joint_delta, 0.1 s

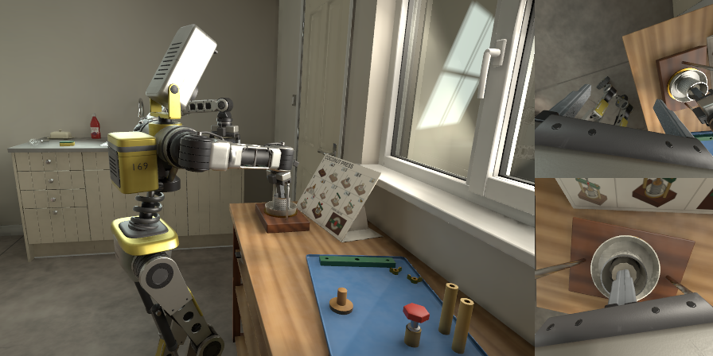R joints 82 2 -91 63 73 -79 -119, 544 29 110, 20 1 -98, 2 -100 -1, 0. L joints 119 59 -103 113 108 -95 89, 388 251 281, 0 0 -100, 59 -81 0, 110. Torso joints 426. Base. Camera -327 -1094 546, 56 79 -24, 82 -57 3

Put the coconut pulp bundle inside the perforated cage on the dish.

R498505498514497499510500 L500500500499500500500500 B500500500
